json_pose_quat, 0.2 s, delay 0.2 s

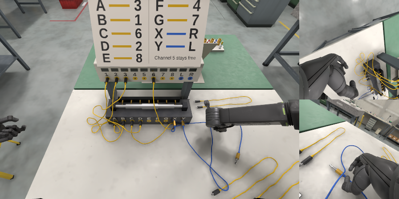R 453 -313 41, 26 15 -95, 7 -99 -14, 7, tips 14 25 90, 15 53 91, 5 36 62, -8 34 55, -18 32 50. L 357 442 239, 36 -92 -16, 0 -18 98, 23, tips 14 -15 91, 14 -64 92, 6 -37 62, -8 -34 55, -18 -33 50. Base. Head 0 53. Camera 127 1 677, 61 0 -80, 0 -100 0
{"right": {"position": [0.453, -0.313, 0.041], "rotation": [0.075, -0.988, -0.025, -0.132], "gripper": 0.007, "thumb": [0.014, 0.025, 0.090], "index": [0.015, 0.053, 0.091], "middle": [0.005, 0.036, 0.062], "ring": [-0.008, 0.034, 0.055], "little": [-0.018, 0.032, 0.050]}, "left": {"position": [0.357, 0.442, 0.239], "rotation": [0.631, 0.754, 0.115, 0.139], "gripper": 0.023, "thumb": [0.014, -0.015, 0.091], "index": [0.014, -0.064, 0.092], "middle": [0.006, -0.037, 0.062], "ring": [-0.008, -0.034, 0.055], "little": [-0.018, -0.033, 0.050]}, "base": [0.000, 0.000, 0.000], "head": [-0.002, 0.919]}

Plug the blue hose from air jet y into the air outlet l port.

{"right": {"position": [0.451, -0.316, 0.001], "rotation": [0.070, -0.989, -0.025, -0.132], "gripper": 0.008, "thumb": [0.014, 0.025, 0.091], "index": [0.015, 0.054, 0.092], "middle": [0.005, 0.036, 0.063], "little": [-0.018, 0.033, 0.050]}, "left": {"gripper": 0.024, "thumb": [0.013, -0.014, 0.091], "index": [0.014, -0.064, 0.091], "ring": [-0.009, -0.034, 0.054]}}
